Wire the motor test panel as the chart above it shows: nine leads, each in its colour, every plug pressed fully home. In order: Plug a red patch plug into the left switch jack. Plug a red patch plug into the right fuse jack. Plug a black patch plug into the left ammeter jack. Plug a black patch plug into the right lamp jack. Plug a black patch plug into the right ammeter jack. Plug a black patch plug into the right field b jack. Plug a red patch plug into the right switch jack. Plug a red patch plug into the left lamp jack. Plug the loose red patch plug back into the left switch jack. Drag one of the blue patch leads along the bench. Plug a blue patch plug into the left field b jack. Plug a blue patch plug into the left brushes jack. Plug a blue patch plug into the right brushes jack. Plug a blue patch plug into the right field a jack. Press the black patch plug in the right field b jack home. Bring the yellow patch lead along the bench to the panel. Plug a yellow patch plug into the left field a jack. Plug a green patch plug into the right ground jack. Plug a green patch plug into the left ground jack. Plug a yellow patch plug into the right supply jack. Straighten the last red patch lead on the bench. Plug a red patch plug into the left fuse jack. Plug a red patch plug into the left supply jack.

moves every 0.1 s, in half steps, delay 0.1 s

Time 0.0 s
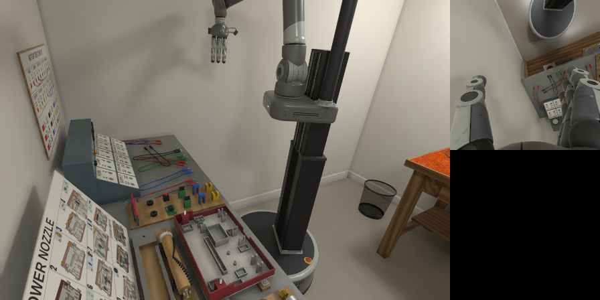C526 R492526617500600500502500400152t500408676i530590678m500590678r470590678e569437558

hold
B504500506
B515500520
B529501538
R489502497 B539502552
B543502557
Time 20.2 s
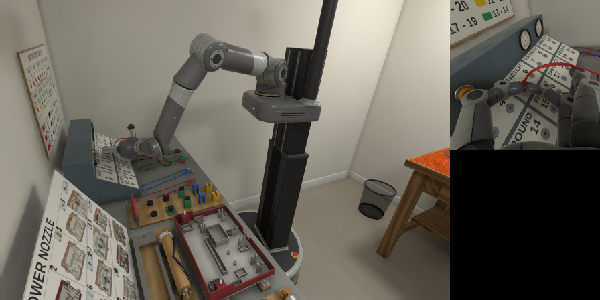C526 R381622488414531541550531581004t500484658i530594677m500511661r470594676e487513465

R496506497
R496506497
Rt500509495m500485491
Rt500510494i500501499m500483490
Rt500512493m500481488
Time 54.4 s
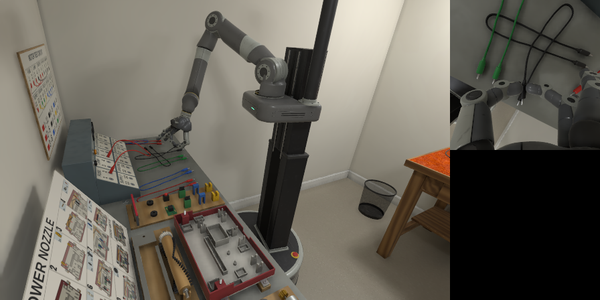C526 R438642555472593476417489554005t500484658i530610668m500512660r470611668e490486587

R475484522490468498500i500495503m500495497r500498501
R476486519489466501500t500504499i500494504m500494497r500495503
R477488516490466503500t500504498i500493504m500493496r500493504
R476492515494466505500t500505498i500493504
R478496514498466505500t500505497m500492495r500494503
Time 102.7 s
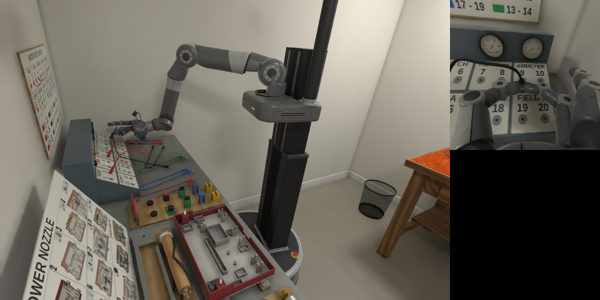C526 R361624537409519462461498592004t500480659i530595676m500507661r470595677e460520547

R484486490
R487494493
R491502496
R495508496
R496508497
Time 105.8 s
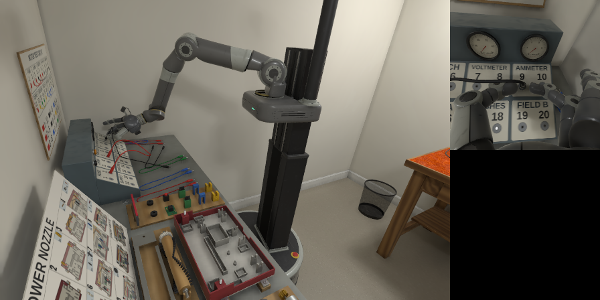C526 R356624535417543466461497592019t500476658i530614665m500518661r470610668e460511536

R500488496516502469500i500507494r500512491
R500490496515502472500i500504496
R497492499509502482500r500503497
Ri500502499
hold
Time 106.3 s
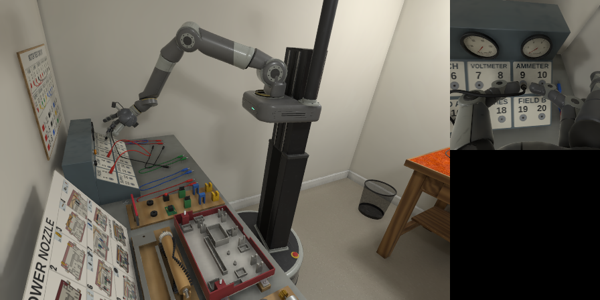C526 R356622534428564473462496592016t500479658i530623657m500518661r470623658e463501527

R500500500502500499500r500504496
Rr500505496
hold
hold
Rr500501499
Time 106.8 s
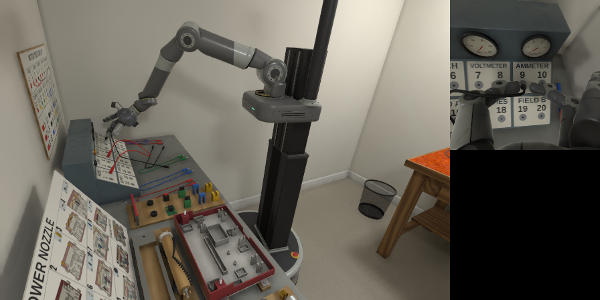C526 R356622534428564474462495592016t500479658i530625657m500518661r470624657e463501527

Rt500504499m500495499
Rt500505499m500494499
hold
Rt500504500m500495500
Rt500504500m500495500
Rt500499500m500499500
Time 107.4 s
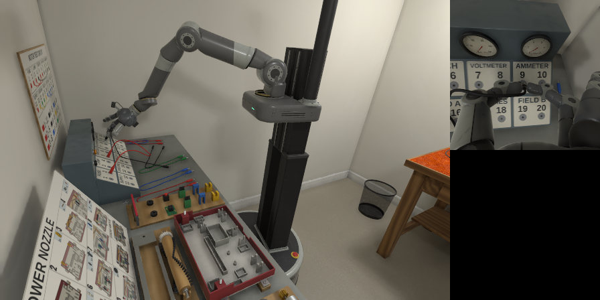C526 R356622534428564474462495592006t500483658i530625657m500512660r470625657e463501527

R500500500t500506496i500498501m500490494r500497503
Rt500513492i500495504m500479487r500494505
Rt500519488i500491507m500472480r500493506
Ri500492506r500492506
Ri500495504r500492506
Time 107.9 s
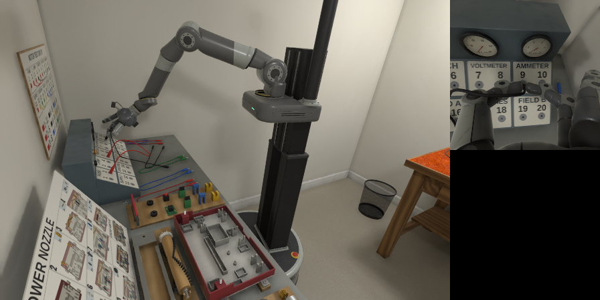C526 R356622534428564473462495592004t500484658i530616664m500511660r470620661e463501527

R497506499i500498501r500492506
R495510498t500519487i500499500r500492505
R492514497r500492505
R491520496i500495503r500492505e494520492
R490524494t500519488i500493504m500471480r500492505
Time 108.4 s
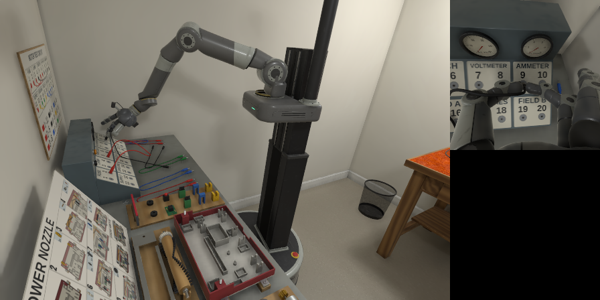C526 R355622534428564473462496592004t500484658i530608670m500511660r470608669e463502527

R487526493i500493504r500492505
hold
Ri500496502
hold
hold
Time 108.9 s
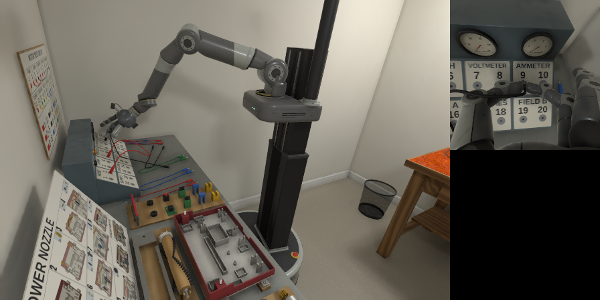C526 R355623534428564473462496592004t500484658i530601674m500512660r470599675e462504526

R496510497t500517490i500501499m500474482r500503498
R500502500t500508495i500512493m500487491r500512493
R502500499t500497499i500516490m500503498r500520487
R503498501t500494499i500519488m500509499
R511492503t500493500i500515488m500510500r500513491
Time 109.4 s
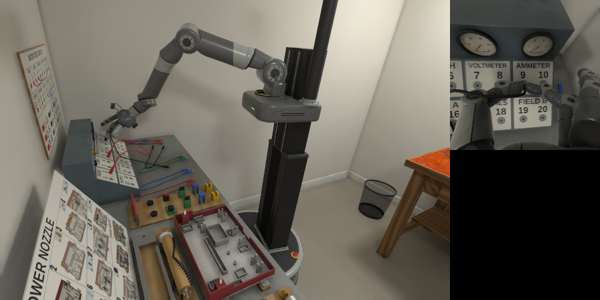C526 R355623534428564474462496592005t500484658i530610668m500512659r470612667e462503526

R522484507499500503500i500512491r500510492
R534482510497502511500m500503501
R547484512493502522500t500499500e505484506
R561498514493504530500
R571512515493506535500
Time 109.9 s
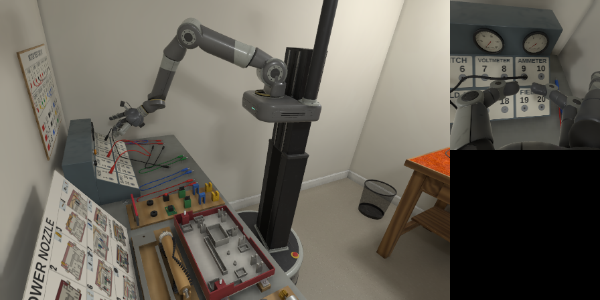C526 R364619536421555473464494593020t500477658i530625657m500521660r470624657e464498527

R578526516491506536500
R581532517491504536500e484560565
R582536516492504533500e485572573
R583534514492504529500e492574581
R585532513493502522500e498568575
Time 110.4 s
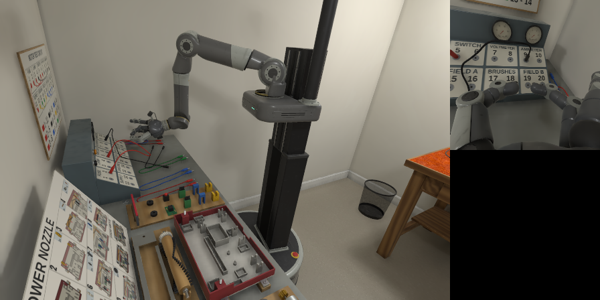C526 R386626541407527475472490595020t500477658i530625657m500521660r470625657e461509540

R585526513496500513500
R573496510499502498500
R556464508503506485500
R542452503507508474500e515396445
R538454499510508468500e523386426
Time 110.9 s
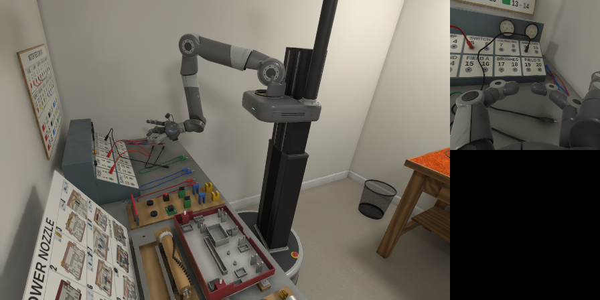C526 R405625544406528480476490597020t500477658i530625657m500521660r470625657e462510551

R534454496510510466500e534384422
R534456496510512466500e547386420
R536460491509512464500e557392423
R534462487508512462500e566400428
R533466485506512463500
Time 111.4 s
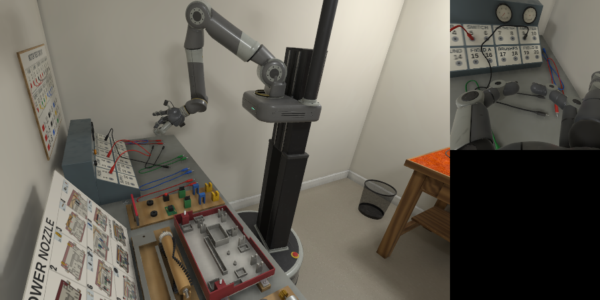C526 R415614543419557492482488598020t500477658i530625657m500521660r470625657e473480531

R533472481506512463500
R528480476504514464500
R527484473501514463500
R523490470501514463500
R522496468500514464500
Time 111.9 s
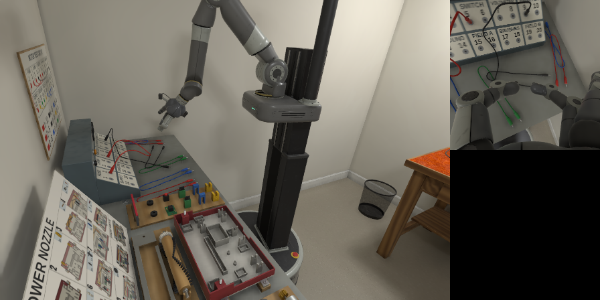C526 R424608538441581503491490599020t500477658i530625657m500521660r470625657e490460520

R518502466497516463500
R515508468497516463500
R512514467498516465500
R510518466498516465500
R507520465498516465500
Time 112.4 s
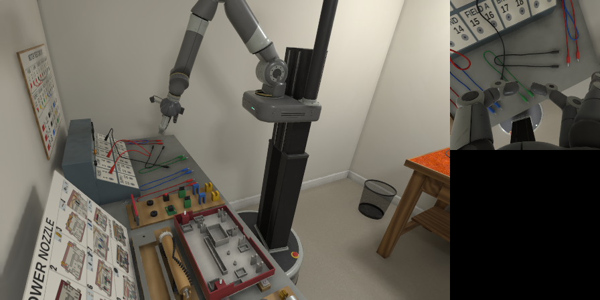C526 R430611529471595508504493600020t500477658i530625657m500521660r470625657e495456519

R505522466496516466500
R505526466495514464500
R505526466497514463500
R501528468500512464500
R501532468498512465500e447562502
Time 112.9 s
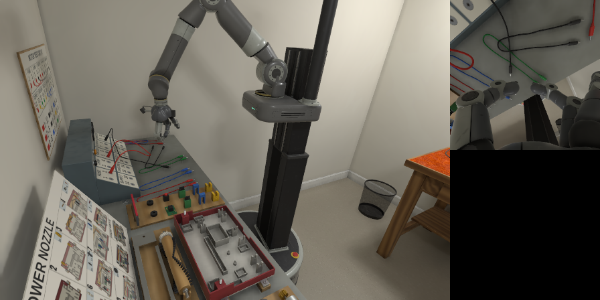C526 R432618520505600508516492598020t500477658i530625657m500521660r470625657e485465520

R501534470498510465500e445570503
R498532474498508465500e447576498
R498530479500508469500e456572498
R499526485500506473500e465564498
R499520489499504480500
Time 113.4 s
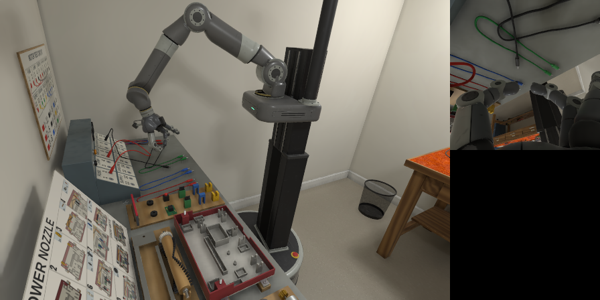C526 R433626512536593506521486597020t500477658i530625657m500521660r470625657e471484519

R501516493498502487500
R503510496
R500504500499500498500
hold
hold
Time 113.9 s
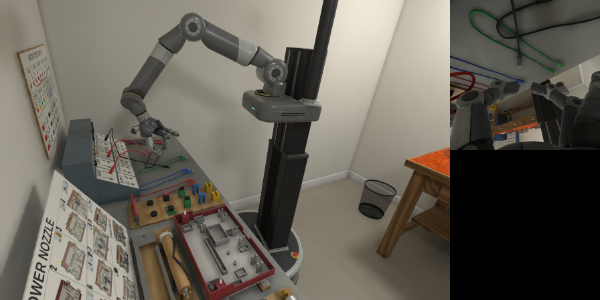C526 R433629511544590504521485597020t500477658i530625657m500521660r470625657e467493519

R502522499498502487500
R502542499495502478500
R497554499495502473500
R497552499495502473500
R502552499494502474500
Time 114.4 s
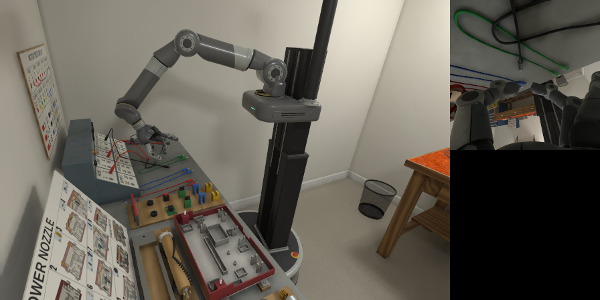C526 R433638511559581501520484597020t500477658i530625657m500521660r470625657e462507520

R502550499494502476500
R503542501497502486500
R503534501
R500524500
R500518500
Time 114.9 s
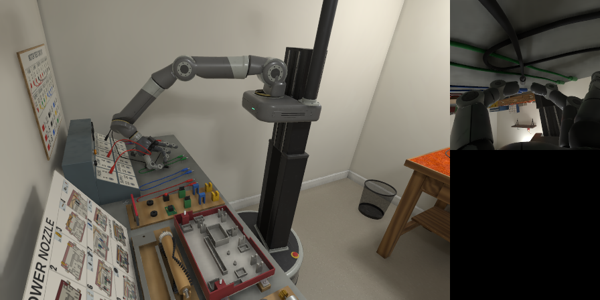C526 R434649511569572498519484597020t500477658i530625657m500521660r470625657e459532521

R500512500
R500508500
hold
R499508503t500503502m500495500
Rt500504502
